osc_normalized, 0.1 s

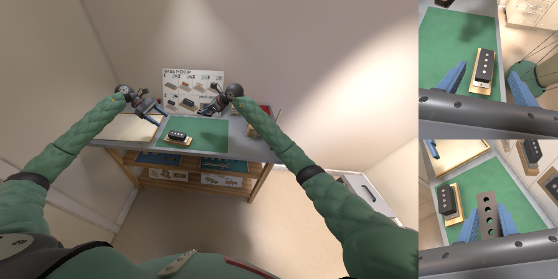R 806 113 152, 21 71 -67, 96 -28 0, 33. L 710 330 147, -13 -80 -59, -99 16 0, 75. Base. Camera 144 15 604, 70 8 -71, 11 -99 0

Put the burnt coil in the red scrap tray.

[0.062, -0.137, 0.022, -0.001, 0.001, -0.044, 1.00, 0.000, 0.004, 0.006, 0.000, 0.000, 0.000, -0.37, 0.000, 0.000, 0.000]
